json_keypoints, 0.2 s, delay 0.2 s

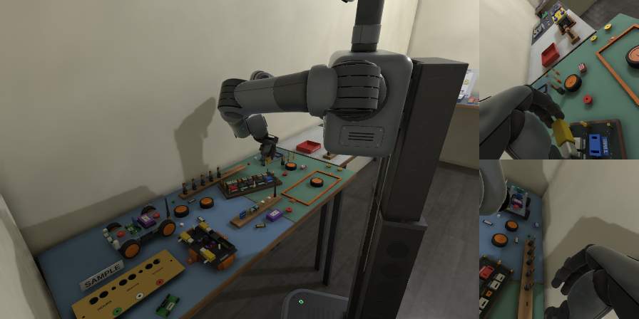R 493 -323 269, -1 0 -100, 85 53 -1, 27, tips 17 25 123, 25 69 125, 6 69 125, -13 40 67. L 355 -274 124, 13 -2 -99, 28 96 2, 56, tips 17 -10 124, 27 -83 125, 6 -83 125, -14 -43 57. Base. Camera 156 798 632, 27 -87 -42, -96 -28 -4
{"right": {"points": [493.5, -322.6, 389.1, 472.8, -335.1, 269.3, 512.8, -310.1, 269.0], "thumb": [16.9, 25.1, 123.4], "index": [25.5, 68.6, 124.9], "middle": [5.6, 68.9, 124.9], "ring": [-13.1, 40.5, 66.8]}, "left": {"points": [339.8, -272.3, 243.1, 365.4, -237.9, 124.7, 344.2, -311.1, 123.3], "thumb": [17.2, -10.3, 123.6], "index": [26.9, -83.2, 124.9], "middle": [5.6, -82.7, 124.5], "ring": [-13.5, -42.5, 56.7]}, "base": [0.0, 0.0, 0.000]}

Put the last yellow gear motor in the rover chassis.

{"right": {"points": [493.2, -321.8, 389.4, 472.7, -334.3, 269.5, 512.4, -309.5, 269.3], "thumb": [16.9, 24.9, 123.4], "index": [25.2, 68.6, 124.9], "ring": [-13.1, 40.5, 66.9]}, "left": {"points": [343.1, -242.4, 242.1, 369.5, -217.6, 123.6, 346.2, -274.6, 122.5], "thumb": [19.5, -34.5, 120.5], "index": [25.9, -71.5, 124.0], "middle": [5.6, -69.3, 121.8], "ring": [-13.3, -41.7, 57.2]}}
